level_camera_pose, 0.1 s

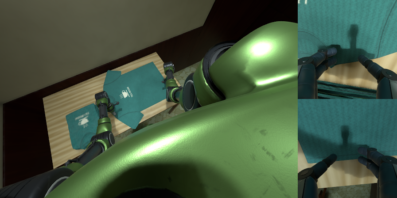R 198 931 524, -2 100 3, -48 -4 88, 44, tips 0 -31 145, 12 30 147, -12 30 147. L -333 925 247, -4 100 8, 47 10 -88, 45, tips 0 31 145, 12 -30 147, -12 -30 147. Base. Camera 975, 0 93 36, 100 0 0
R549733381498600503452496588044t500500500i500500500m500500500 L417731312496600508547510412045t500500500i500500500m500500500 B500500500

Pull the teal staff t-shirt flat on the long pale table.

R551734380499600501452498588045 L417733309498600504548504412045t500500501
